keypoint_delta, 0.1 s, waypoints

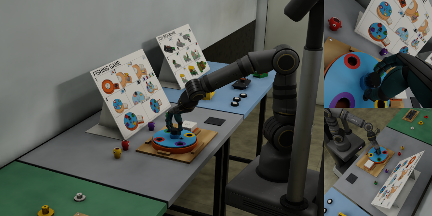R 49 692 1554, 0 100 0, -54 0 84, 42, tips 13 12 104, 21 67 105, 5 67 105. Base. Camera 761, 0 36 93, 100 0 0

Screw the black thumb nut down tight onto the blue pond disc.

R500498501531501541468501460t500500500i500500500m500499500 B500499500
